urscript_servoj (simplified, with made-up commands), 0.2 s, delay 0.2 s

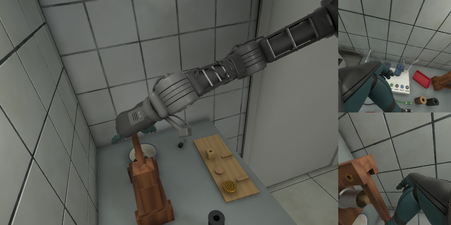R joints 58 26 -53 75 7 -84 19, 710 -288 268, 2 -63 -78, 100 3 0, 72, tips 15 -12 123, 15 105 124, 6 44 75, -10 40 66. L joints 34 50 -13 114 69 -90 71, 526 249 382, -10 -67 -74, -88 -29 38, 96, tips 15 12 123, 21 -106 124, 4 -106 125, -13 -107 122. Torso joints 534. Base. Camera 713 205 648, -19 -81 -55, -95 29 -10
right: servoj([1.0041, 0.4483, -0.9223, 1.3084, 0.1154, -1.4746, 0.3247])
right: rq_move(64)
right: set_thumb([0.015, -0.012, 0.123])
right: set_index([0.015, 0.105, 0.124])
right: set_middle([0.006, 0.044, 0.075])
right: set_ring([-0.010, 0.040, 0.066])
left: servoj([0.5870, 0.8744, -0.2269, 1.9814, 1.2116, -1.5790, 1.2391])
left: rq_move(0)
left: set_thumb([0.015, 0.012, 0.123])
left: set_index([0.021, -0.106, 0.124])
left: set_middle([0.004, -0.106, 0.125])
left: set_ring([-0.013, -0.107, 0.122])
set_torso([0.534])
set_base([0.000, 0.000, 0.0000])

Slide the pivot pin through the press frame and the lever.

right: servoj([0.9886, 0.4732, -0.9131, 1.3532, 0.1124, -1.5107, 0.3400])
right: rq_move(117)
right: set_thumb([0.015, 0.003, 0.125])
right: set_index([0.015, 0.091, 0.125])
right: set_middle([0.007, 0.044, 0.075])
right: set_ring([-0.010, 0.040, 0.065])
set_base([0.000, 0.000, -0.0001])
